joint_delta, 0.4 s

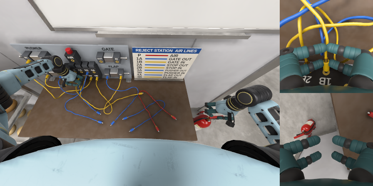R joints -38 51 25 131 55 -95 -55, 288 -386 131, 0 0 -100, 29 96 0, 20, tips 19 -18 109, 19 18 109, -19 18 109, -19 -18 109. L joints 68 56 -97 58 101 -60 -93, 509 442 53, 3 -11 -99, 3 99 -11, 0, tips 19 6 107, 19 -6 106, -19 -12 107, -19 11 107. Torso joints 835. Base. Head 1 62. Camera 117 2 676, 47 1 -88, 2 -100 0

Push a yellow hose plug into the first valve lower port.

R505503495497501500501501t500499499i500500500m500500500r500500500 L496463508443508493479500t500490492i500514487m500515488r500484487 B500500500
